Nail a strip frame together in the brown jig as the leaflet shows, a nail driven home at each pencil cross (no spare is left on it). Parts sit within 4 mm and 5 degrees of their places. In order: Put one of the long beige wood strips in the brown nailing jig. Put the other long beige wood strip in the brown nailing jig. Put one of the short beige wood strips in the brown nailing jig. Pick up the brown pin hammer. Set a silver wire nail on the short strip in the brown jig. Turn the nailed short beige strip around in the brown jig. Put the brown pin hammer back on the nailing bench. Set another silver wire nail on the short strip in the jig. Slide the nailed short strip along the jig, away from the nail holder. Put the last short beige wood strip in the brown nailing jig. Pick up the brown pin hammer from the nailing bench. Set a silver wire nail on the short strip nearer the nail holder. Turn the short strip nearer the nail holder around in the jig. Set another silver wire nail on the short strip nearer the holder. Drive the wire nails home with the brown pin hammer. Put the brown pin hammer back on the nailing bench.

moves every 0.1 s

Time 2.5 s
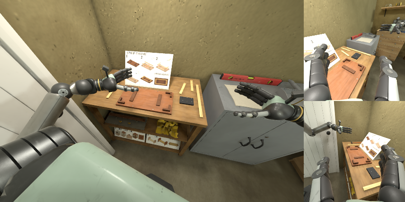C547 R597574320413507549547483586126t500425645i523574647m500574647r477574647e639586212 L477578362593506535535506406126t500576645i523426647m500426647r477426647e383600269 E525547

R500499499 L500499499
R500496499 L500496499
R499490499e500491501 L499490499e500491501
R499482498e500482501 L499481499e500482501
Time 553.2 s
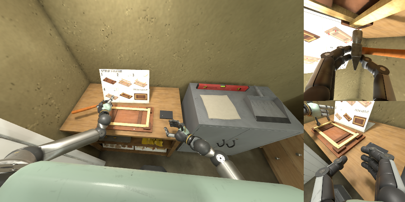C552 R534658321440542568575500566034t500473645i523525646m500524646r477525647e603621200 L409659373462529588409506459014t500518644i523485647m500487646r477422645e386606261 E505552

L493422523e474464509
L490430524
L497474507
L501496498
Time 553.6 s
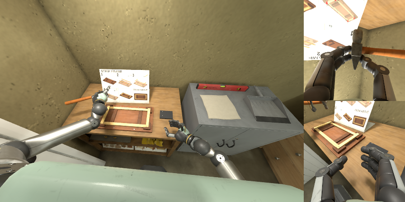C552 R534659320440543568575500566034t500473645i523525646m500524646r477525647e603621199 L406639380462531587409505459014t500518644i523486647m500487646r477422645e379597263 E505552

hold
hold
L508560479498500500500
L512602466497501499500
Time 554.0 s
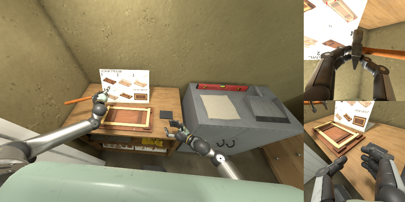C552 R534659320440542568575499566034t500473645i523525646m500524646r477525647e603621200 L407646378462532587409506459014t500518644i523486647m500487646r477422645e381600262 E505552

L505529488497501500500e505508497
L492429521e475465509
L496472512e490487505
L508567478e522529493
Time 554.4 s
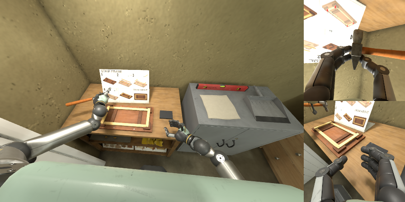C552 R534659321440542568575500566034t500473645i523525646m500524646r477525647e603621200 L407646378463533587409505459014t500518644i523486647m500487646r477422645e380599263 E505552

L507541482e512518495
L494433517e479471506
L495458515
L506554483
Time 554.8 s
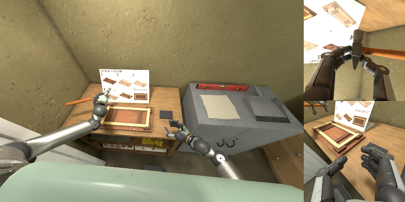C552 R534658321440542568575499566034t500473645i523525646m500524646r477525647e603621200 L406645378463533587409505459014t500518644i523486647m500487646r477422645e380598263 E505552

L509556479
L496447513
L494443519e480472508
L503527491e509510499
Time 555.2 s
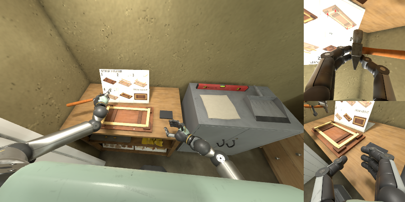C552 R534658321440542568575499566034t500473645i523525646m500524646r477525647e603621200 L407644378463533587409505459014t500518644i523486647m500487646r477422645e380598263 E505552

L510570474e522530493
L499481502e494492501
L493431520e477468507
L498494503e499498501
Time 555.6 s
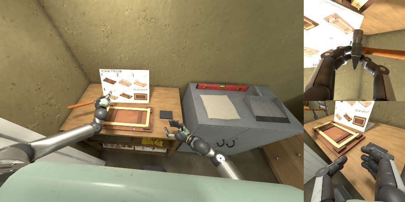C552 R534659321440542568575500566034t500473645i523525646m500524646r477525647e603621200 L407645378463533587409505459014t500518644i523486647m500487646r477422645e380598263 E505552

L509575475e525533492
L504517491e506509498
L494427520e476467507
L495469513e490486504
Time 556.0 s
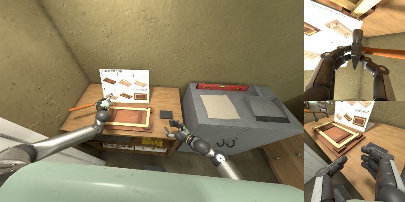C552 R534659321440542568575500566034t500473645i523525646m500524646r477525647e602621201 L407647377463534587409505459014t500518644i523486647m500487646r477422645e380599263 E505552

L507566478e523529493
L508549480e515522494
L495440516e482475506
L493442520
